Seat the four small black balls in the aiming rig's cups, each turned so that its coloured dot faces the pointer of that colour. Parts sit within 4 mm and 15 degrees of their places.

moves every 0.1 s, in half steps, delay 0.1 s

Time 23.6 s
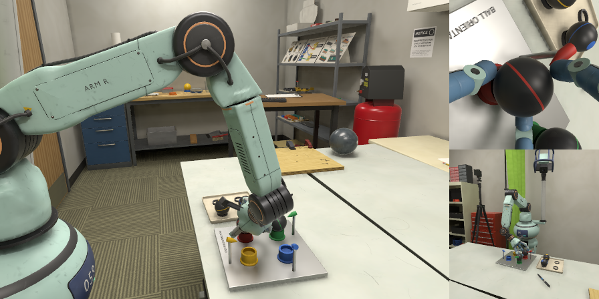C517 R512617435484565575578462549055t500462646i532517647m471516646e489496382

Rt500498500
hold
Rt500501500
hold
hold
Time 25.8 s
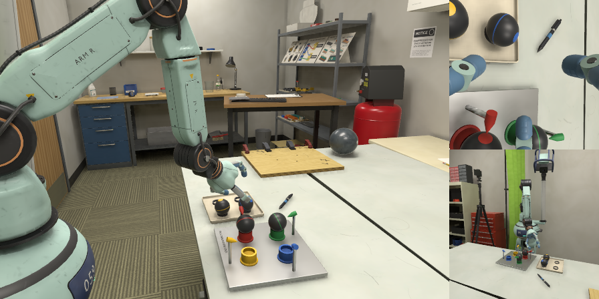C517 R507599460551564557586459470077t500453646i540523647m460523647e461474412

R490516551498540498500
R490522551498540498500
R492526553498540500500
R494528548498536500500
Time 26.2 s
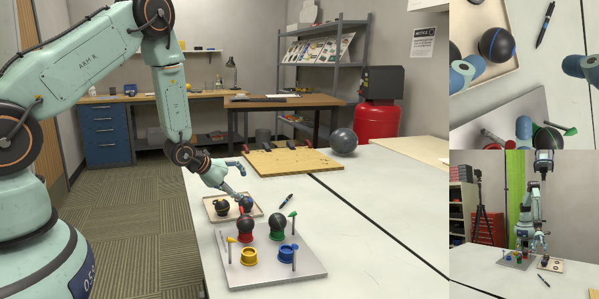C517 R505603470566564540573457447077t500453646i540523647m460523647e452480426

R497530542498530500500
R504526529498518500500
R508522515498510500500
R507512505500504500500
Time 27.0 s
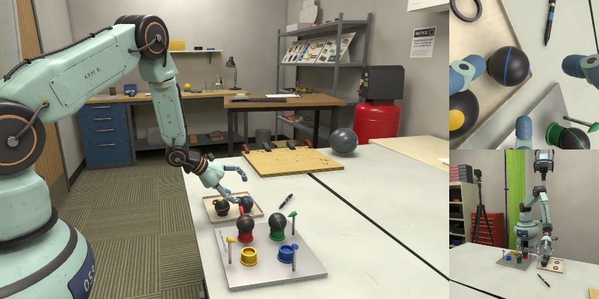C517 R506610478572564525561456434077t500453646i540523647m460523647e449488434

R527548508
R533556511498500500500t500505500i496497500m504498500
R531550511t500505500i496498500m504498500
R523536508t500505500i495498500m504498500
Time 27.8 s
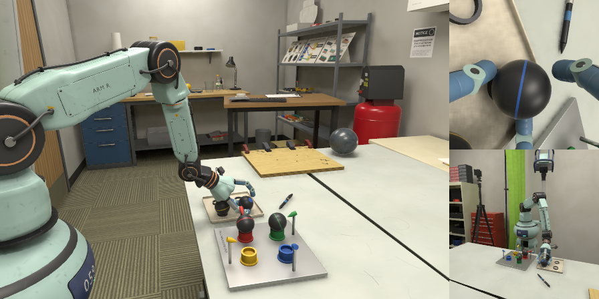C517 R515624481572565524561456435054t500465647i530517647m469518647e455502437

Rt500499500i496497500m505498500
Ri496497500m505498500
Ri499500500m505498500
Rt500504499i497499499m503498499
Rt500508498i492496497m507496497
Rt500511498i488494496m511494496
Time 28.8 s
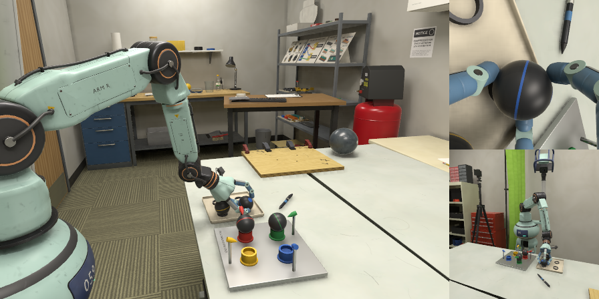C517 R515624481572565524561456435049t500466647i527516646m472516646e455502436

R503468492502502500500i489494496
R507448481504508503500
R515430458505518505500
R522424437509526507500
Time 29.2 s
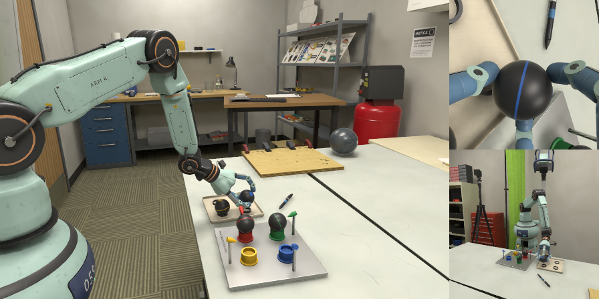C517 R516613476573565521558458430049t500466647i527516646m472516646e454492432

R529432418511534510500
R533444404512538512500
R537460395514540512500
R538474391514542512500
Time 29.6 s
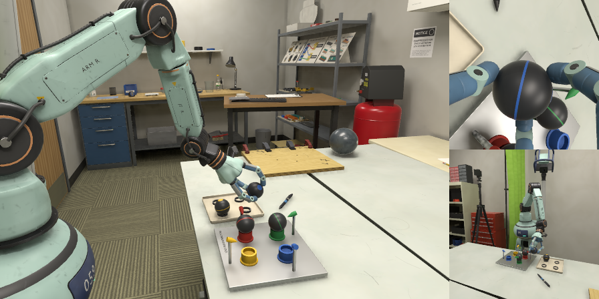C517 R523601456571569509539471413049t500466647i527516646m472516646e457478420

R538490391514542514500
R538500389516542515500
R539512393516542517500
R538522399513540520500
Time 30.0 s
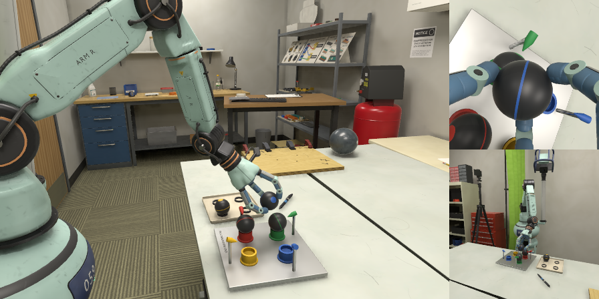C517 R531601431564577496513485402049t500466647i527516646m472516646e463473408

R535530410513536520500
R530534428511528518500
R519532456506516513500
R509526479503508507500
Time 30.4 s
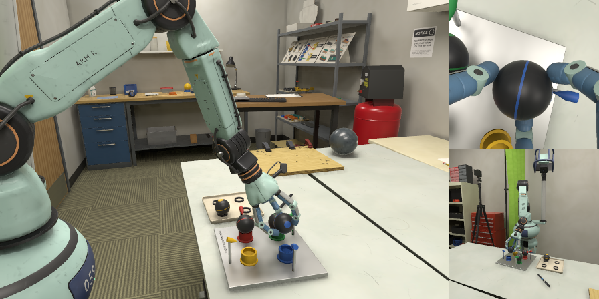C517 R536608415551585491493493400049t500466647i527516646m472516646e471476400

R501514492
hold
hold
hold
R501514494500502502500
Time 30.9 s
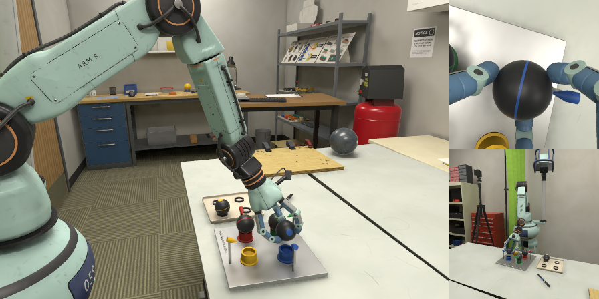C517 R537610414551586491492494401049t500466647i527516646m472516646e472477400

R502526488
R502528488500500502500
R501524492
R501518496
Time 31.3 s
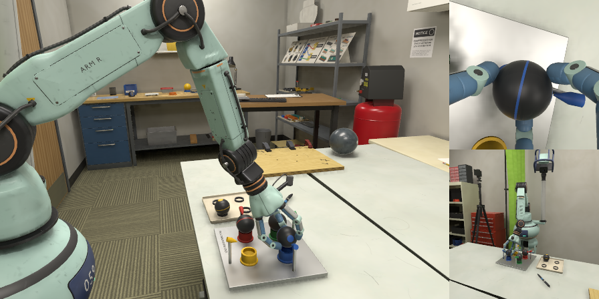C517 R537616412549586490492493401049t500466647i527516646m472516646e475482400

R500510498
R500504498
hold
hold
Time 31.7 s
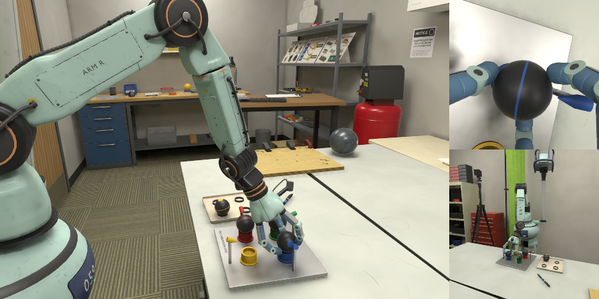C517 R537617412549586490492493401049t500466647i527516646m472516646e476483400

R500502500t500505499i494497499m506497499
Rt500501500i499500500m500500501
Rt500498500i502501500m498501500
Rt500496500i503502500m496502500
Rt500493500i507504500m493504500
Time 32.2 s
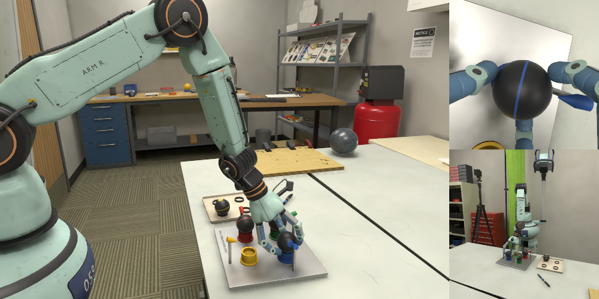C517 R537617412549586490492493401053t500464647i529517647m471517647e476483400

Rt500493500i507504500m494504500
Rt500497500i505503500
Rm498501500
hold
hold
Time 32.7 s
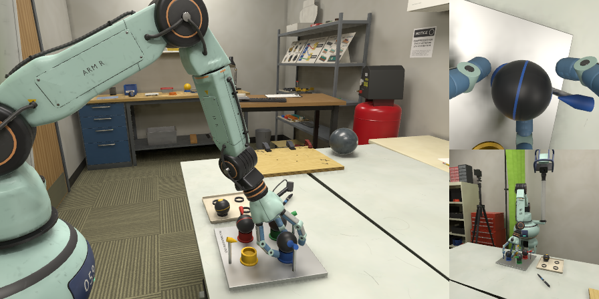C517 R537617412549586490492493401066t500458647i535520647m465521647e476483400

R498496500t500495500i505503500m495503500
R496490501
R485476506498498498500
R470464513497494495500
R453456529496488489500
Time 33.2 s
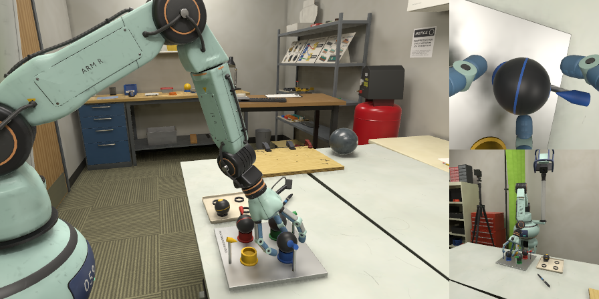C517 R535613412551586490493493401076t500454647i540523647m460523647e472478401

R438454545492480485500
R428460559493476483500
R427468567493476483500
R428476574492474485500
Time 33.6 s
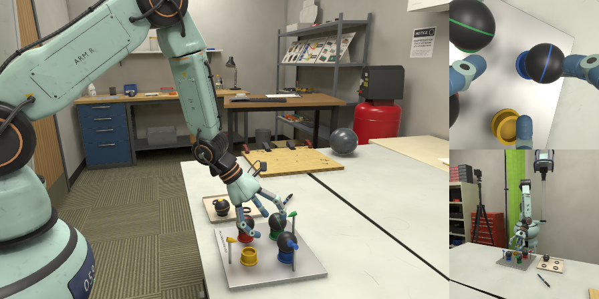C517 R521604424561579495507488401076t500454647i540523647m460523647e461471409

R429482578492472487500
R431490580492472489500
R430496582492472489500
R432502582491472491500
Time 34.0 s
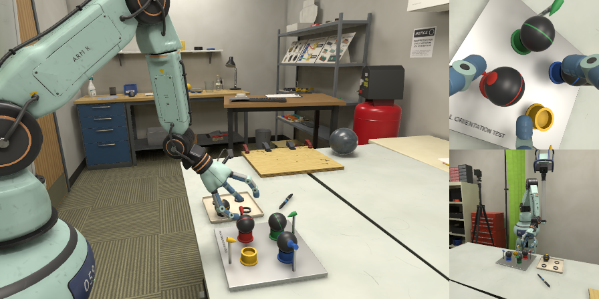C517 R506600442569572504526480405076t500454647i540523647m460523647e450471420

R434508585493472493500
R436518585493472495500
R440524582492472497500
R450530575494474497500
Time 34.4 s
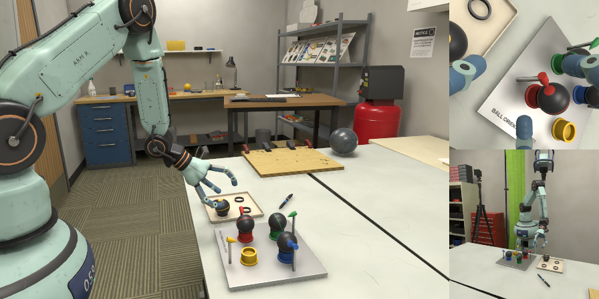C517 R492603461571569514544472414076t500454647i540523647m460523647e441476431

R459534564496480497500
R479532541498488500500
R497524520498492502500
R503512507
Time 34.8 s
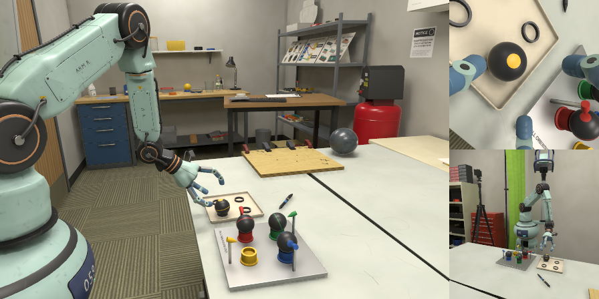C517 R485610473570568521553469421076t500454647i540523647m460523647e438482437

hold
hold
R515522506t500505500i496498500m504497500
R530546513502502498500
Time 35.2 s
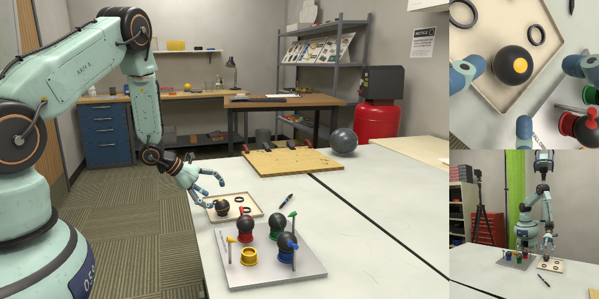C517 R486611473569569521555469422076t500454647i540523647m460523647e439485437

R532552513t500505500i496498500m504497500
R529548511t500506500i496497500m505497500
R521536505t500506500i496497500m505498500
R514522502t500506500i496497500m505498500
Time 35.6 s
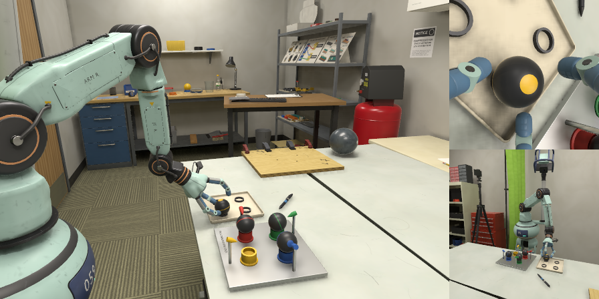C517 R493622476570568521553469421064t500461647i535520647m465520647e444495440

R508510503t500506500i495498500m505497500
Rt500506500i495498500m505497500
Rt500500499i495498500m505497500
R500500500i496497500m501499499
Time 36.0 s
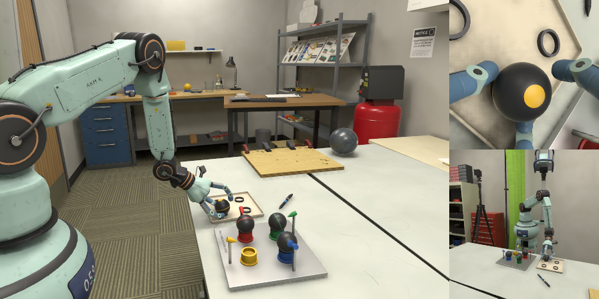C517 R494624476570568521554469421053t500466647i530518647m470518647e445497441

Ri496497500
R500500500i496497500
Rt500501500i498499499m502498499
Rt500505499i494497498m507496498
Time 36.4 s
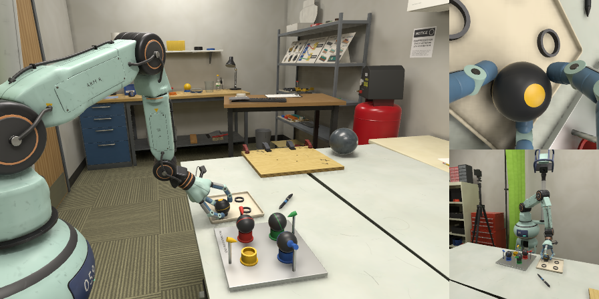C517 R494624476570568521554470421052t500464646i527516647m470517646e445497441

Rt500508498i491494496m512494497
Rt500509498i489494496m513493497
Rm512493497
R500496500m511493497
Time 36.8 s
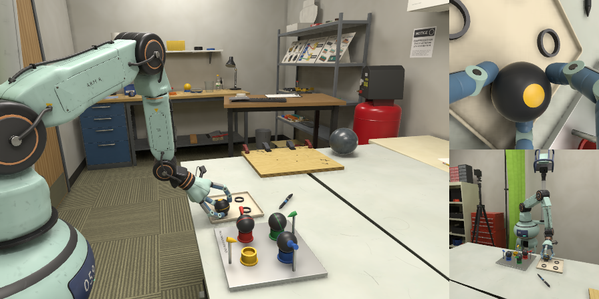C517 R494624476570568521554470421049t500466646i526515646m472517646e445497441

R500488498500498500500
R501472492494494499500
R503458482488486496500
R507450467481476493500
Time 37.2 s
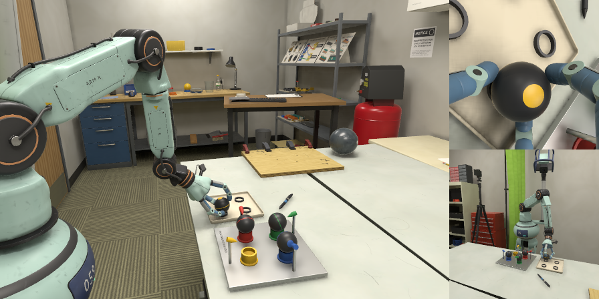C517 R494620475570568522556467424049t500466646i526515646m471516647e445491438

R511450455473466490500
R512454449468462487500
R513458445466458486500
R513464443466458486500
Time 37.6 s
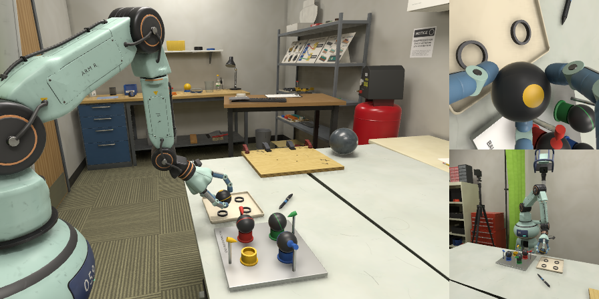C517 R496609465569568526570448450049t500466646i526515646m471516647e448480429

R513468443466458486500
R515474446466458486500
R517478446466458486500
R517482446466458486500
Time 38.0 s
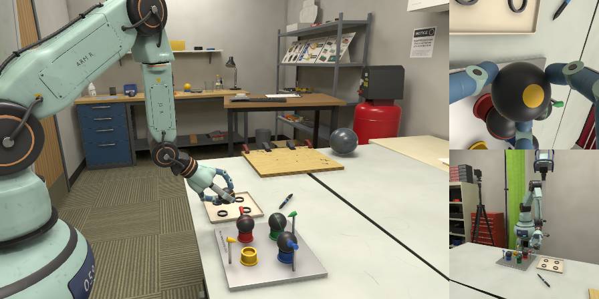C517 R499602452566569530573432495049t500466646i526515646m471516647e453473419

R517486444466458486500
R519490444466456484500
R521494445468456485500
R521498445468458487500
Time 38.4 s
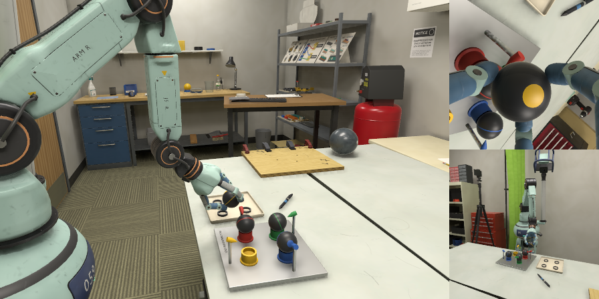C517 R502600441563570534562428532049t500466646i526515646m471516647e459469409

R521500447468458487500
R519504446468458485500
R521508445468456485500
R521512447468456487500
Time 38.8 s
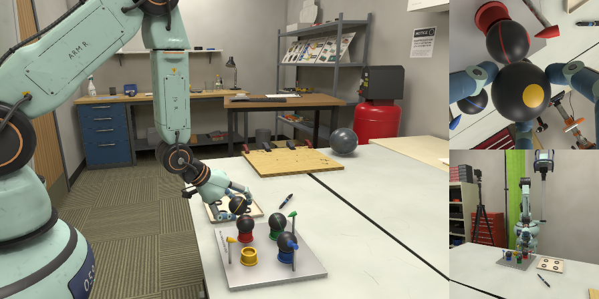C517 R507600429559572536539435565049t500466646i526515646m471516647e465468399

R521514447468456487500
R521516447470456487500
R518520448470456487500
R516524452471460489500
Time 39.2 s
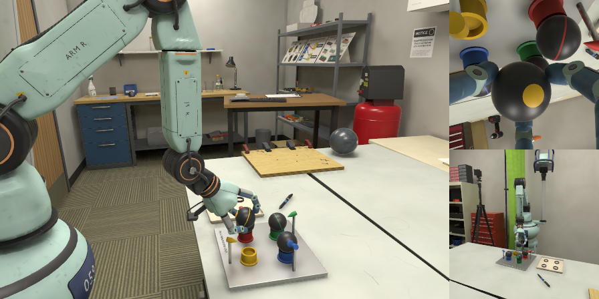C517 R511604417554575538506451587049t500466646i526515646m471516647e471470389

R513526459477468492500
R506526475487478494500
R502522488494490497500i491495497m512494496
R499514496496496499500
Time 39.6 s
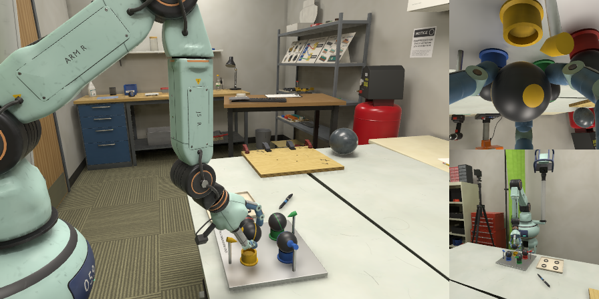C517 R513610410550578539484464592049t500466646i526515646m472516647e476474384

hold
hold
hold
R499512504
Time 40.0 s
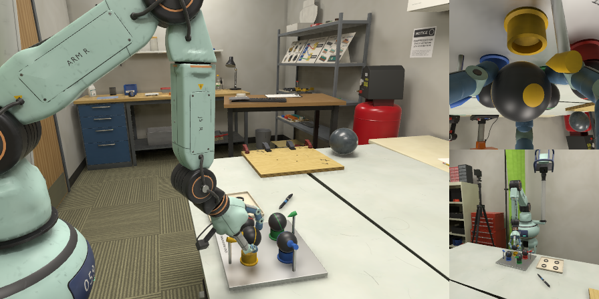C517 R512611410549578538483466592049t500466646i526514646m472516646e476474384

R496524510498502500500
R495526507
R495520503498500498500
R496514501
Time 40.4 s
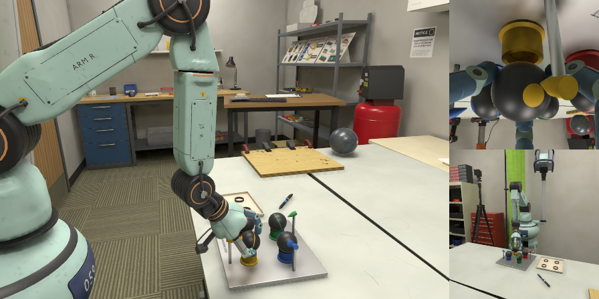C517 R512616411550578537484467593049t500466646i526514646m472517646e479479387

R498508500
R500504500
hold
Ri490496497m511493496
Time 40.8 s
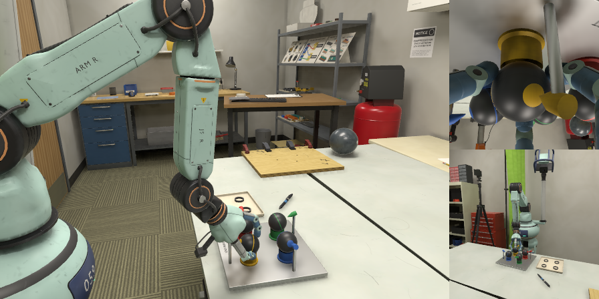C517 R511617411550578537483467593049t500466646i526514646m472517646e480481388

hold
Rt500507498i492497498m508494497
Rt500502499i498499499m503498499
Rt500499500i501500500m499501500
Rt500497500i503501500m497502500
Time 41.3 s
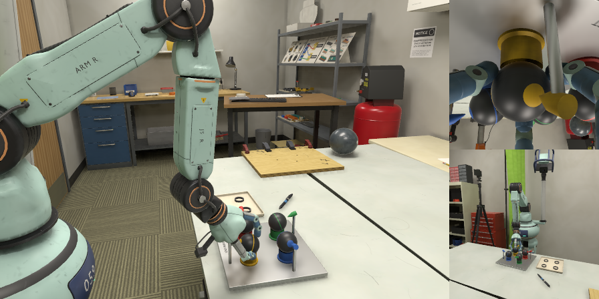C517 R511617411550578537483467593051t500465646i527515646m471517646e479481388

Rt500495500i504502500m496503500
Rt500493500i509506500m493504500
Rt500496500i507505500m495503500
Rt500499500i504503500m497501500
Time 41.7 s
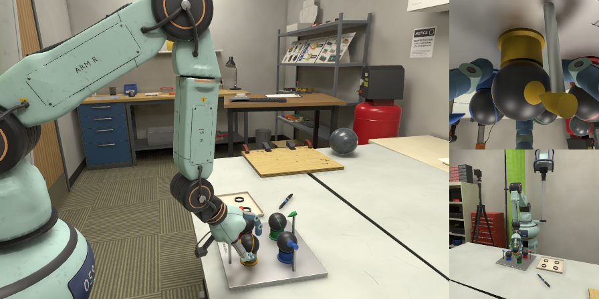C517 R511617411550578537483467593065t500458646i534519647m465520646e479480388

Ri501501500m499500500
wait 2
R498496498t500494500i505503500m495503500
R496490497
R491474494t500495500
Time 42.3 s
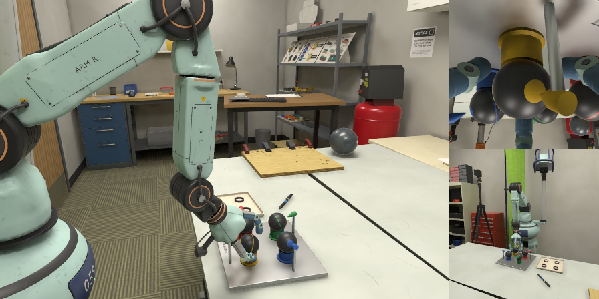C517 R511616411550578537483467593073t500455646i538522647m462522647e479479387

R485454492500502500500
R483428491
R483412491
R485408490
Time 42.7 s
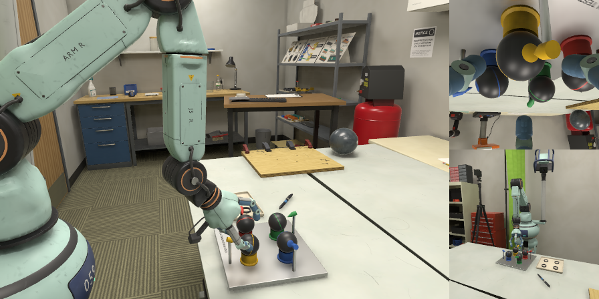C517 R508601409551578536484467593077t500454646i540523647m460523646e469465384

R490420488
R493442491500498502500
R497466495
R498486498
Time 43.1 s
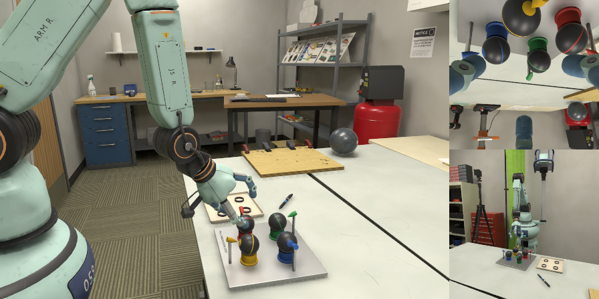C517 R506588407550578537484467593077t500454646i540523647m460523646e457453379

R500496500
hold
hold
hold
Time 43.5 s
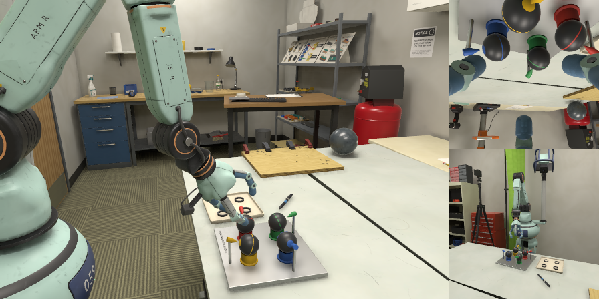C517 R506588407550579536484467593077t500454646i540523647m460523646e456453379

hold
hold
hold
hold
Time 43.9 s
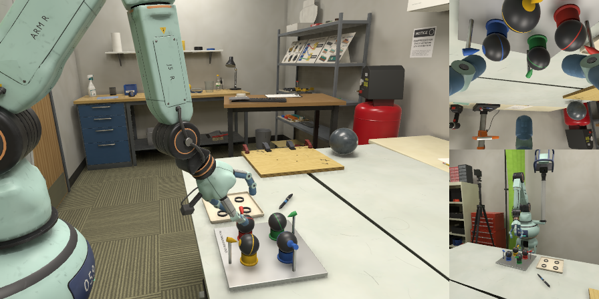C517 R506588407550579537484467593077t500454646i540523647m460523646e456453379

hold
hold
hold
hold
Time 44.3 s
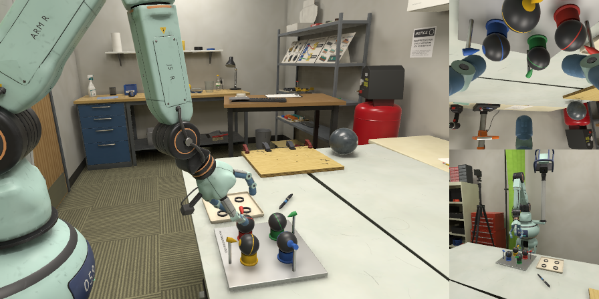C517 R506588407550579537484467593077t500454646i540523647m460523646e456453379

done
